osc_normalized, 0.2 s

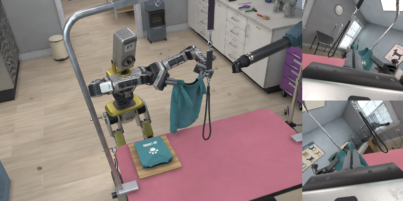R 552 121 1326, 85 52 10, 51 -74 -45, 4. L 570 272 1320, 73 -67 15, -67 -65 35, 4. Base. Camera 1774 -573 2189, -75 33 -57, 45 89 -8

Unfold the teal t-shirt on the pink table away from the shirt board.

[0.024, -0.063, 0.164, 0.023, -0.024, 0.011, 1.00, 0.025, -0.064, 0.165, -0.028, -0.017, -0.037, 0.90, 0.000, 0.000, 0.000]
